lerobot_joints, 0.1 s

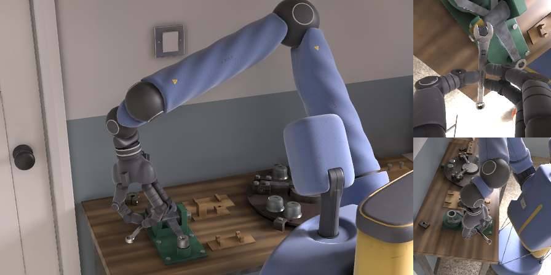R joints 147 9 -113 111 -58 58 -11, 516 100 79, -16 -7 -99, -89 -41 17, 6, tips 0 -14 158, 15 14 161, -15 14 160. Torso joints 315. Camera -588 951 877, 67 -64 -38, -70 -72 -1
{"j1.pos": 147.4, "j2.pos": 9.2, "j3.pos": -112.5, "j4.pos": 111.1, "j5.pos": -57.9, "j6.pos": 58.0, "j7.pos": -10.9, "grip.pos": 4, "thumb_x.pos": 0.0, "thumb_y.pos": -14.5, "thumb_z.pos": 158.1, "index_x.pos": 15.2, "index_y.pos": 13.5, "index_z.pos": 160.7, "middle_x.pos": -15.2, "middle_y.pos": 13.6, "middle_z.pos": 160.3, "t1.pos": 314.6}

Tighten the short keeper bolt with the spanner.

{"j1.pos": 145.6, "j2.pos": 9.8, "j3.pos": -111.7, "j4.pos": 109.8, "j5.pos": -59.3, "j6.pos": 57.4, "j7.pos": -3.7, "grip.pos": 0, "thumb_x.pos": 0.0, "thumb_y.pos": -3.6, "thumb_z.pos": 151.3, "index_x.pos": 15.2, "index_y.pos": 2.5, "index_z.pos": 154.5, "middle_x.pos": -15.2, "middle_y.pos": 3.6, "middle_z.pos": 154.3, "t1.pos": 314.6}
